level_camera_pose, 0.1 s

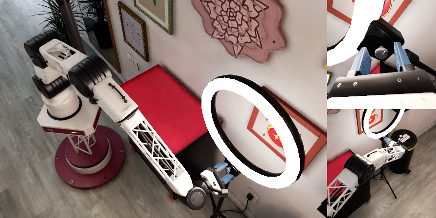R 230 1160 541, 81 0 59, 42 71 -57, 50. Camera 2095, -3 80 60, 100 3 0
R558790385581500559542571443050

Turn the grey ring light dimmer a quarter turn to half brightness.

R551790381
